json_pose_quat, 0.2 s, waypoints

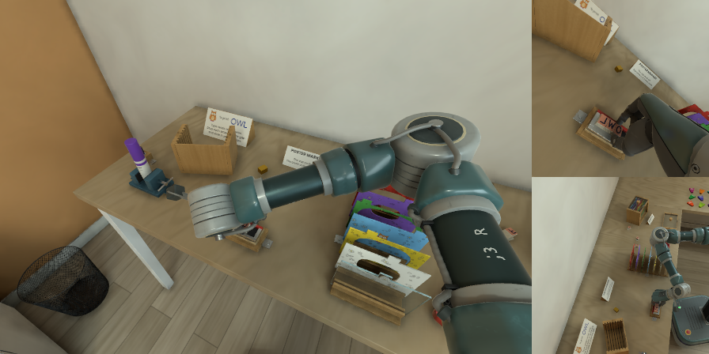R 456 75 850, 2 0 -100, 93 -36 2, 10, tips 14 28 124, 15 61 126, 7 45 63, -10 43 56, -22 42 51. Base. Camera 135 3 1334, 71 4 -70, 6 -100 0
{"arm": {"position": [0.456, 0.075, 0.850], "rotation": [0.006, 0.824, 0.567, 0.010], "gripper": 0.010, "thumb": [0.014, 0.028, 0.124], "index": [0.015, 0.061, 0.126], "middle": [0.007, 0.045, 0.063], "ring": [-0.010, 0.043, 0.056], "little": [-0.022, 0.042, 0.051]}, "base": [0.000, 0.000, 0.000]}

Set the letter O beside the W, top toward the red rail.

{"arm": {"position": [0.493, 0.070, 0.876], "gripper": 0.024, "thumb": [0.014, 0.017, 0.124], "index": [0.015, 0.074, 0.126], "middle": [0.007, 0.044, 0.067], "ring": [-0.010, 0.042, 0.060], "little": [-0.022, 0.041, 0.054]}, "base": [0.001, 0.000, 0.001]}
